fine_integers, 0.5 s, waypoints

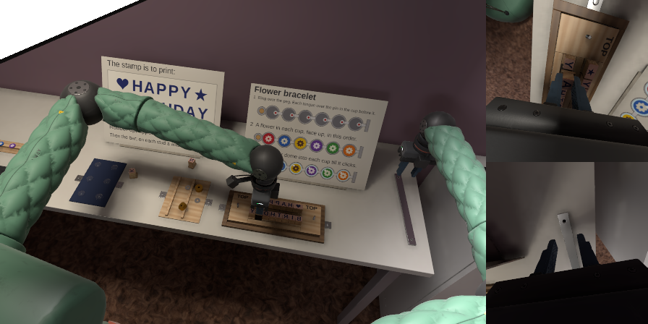R 841 -666 866, 0 0 -100, 12 -99 0, 36. L 584 -229 872, 0 -1 -100, 100 7 0, 17. Camera 58 -281 1724, 62 13 -78, 24 -97 3
84067,-66632,86596,-31325,-1924,-48,3578,58351,-22934,87177,21414,22949,-99,1678

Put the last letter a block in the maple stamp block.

84070,-66625,86603,-31330,-1928,-46,3578,58312,-22864,85824,21458,22998,14,0
